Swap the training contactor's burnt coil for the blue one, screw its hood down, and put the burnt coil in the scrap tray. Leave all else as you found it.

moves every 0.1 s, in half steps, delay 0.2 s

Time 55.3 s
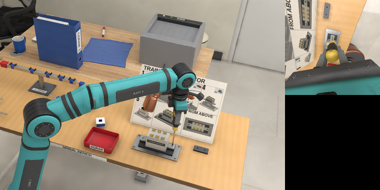C539 R551757524500600500510500401031

R498494501502644499500
R498496501502650499500
R499496498502652499500
R499496498500652500500
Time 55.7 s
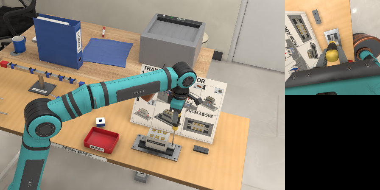C539 R551757524500600500447500415031

R500496500500652500500
R500496500500652500500
R499496498499654498500
R499496498499654498500
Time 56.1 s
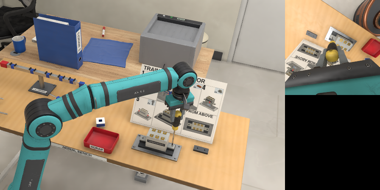C539 R551757524499600500402499481031

R499496496499654498500
R497496499499654498500
R497498497499652498500
R497498497499652498500
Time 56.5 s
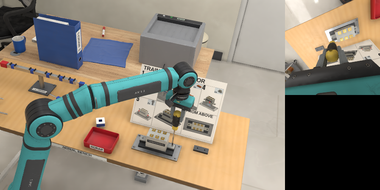C539 R551757524499600500420500560031

R497496497499652498500
R497496497500654500500
R497496497500654500500
R497496497500654500500
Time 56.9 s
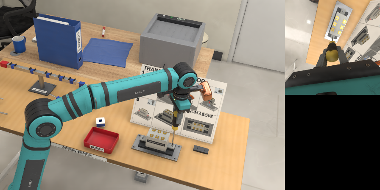C539 R551757524500600500490500600031

R495496498500652500500
R495496498500652500500
R495496498498652501500
R496496500498654501500
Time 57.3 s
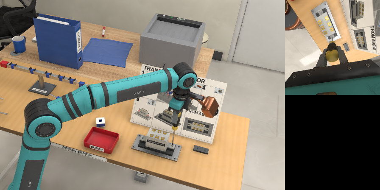C539 R551757523500600501567499574031

R496496500498654501500
R496496500500654500500
R496498500501652502500
R496500500501650502500
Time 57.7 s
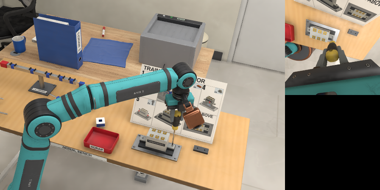C539 R551757523500600500600500500031

R496504501501634502500
R496504500500560500500
R497504499500472500500
R497500497500400500500
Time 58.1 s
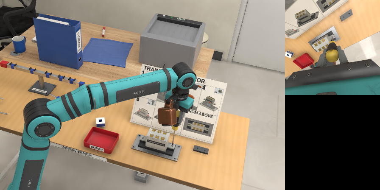C539 R551757524500600500571500429031

R499500496500366500500
R499500498500352500500
R497500499500348500500
R497500499500346500500
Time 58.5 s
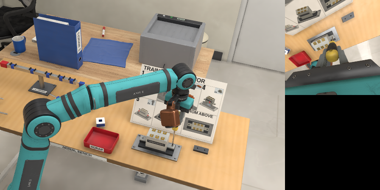C539 R551758523500600500595500468031

R497498499500346500500
R497498499500346500500
R498498501500346500500
R498498501500346500500
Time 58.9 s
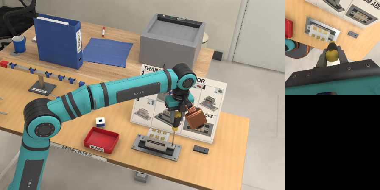C539 R551758523500600500588499548031

R498498501500346500500
R498498501500346500500
R498498501501346502500
R496498501501346502500
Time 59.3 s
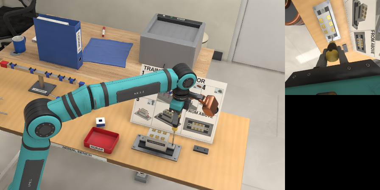C539 R551758524501600500523500597031

R496498500501348502500
R496498500500348500500
R496498500501348502500
R496498500501346502500
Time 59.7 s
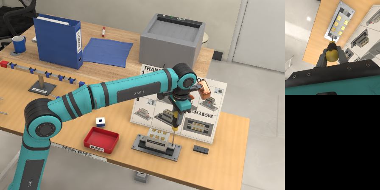C539 R551758524501600500443500582031

R496498500499346503500
R496498500500346500500
R496498500500348500500
R496498500500348500500
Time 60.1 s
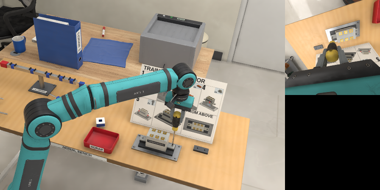C539 R551758524501600500401501513031

R496498500498348501500
R495498498498346501500
R495498498500346500500
R495498498500346500500
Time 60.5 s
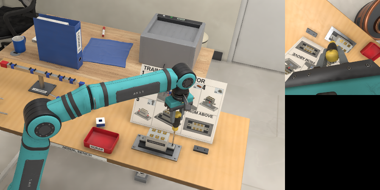C539 R551758524501600500423501436031

R497498497500354500500
R497498499498394501500
R497498499498438501500
hold
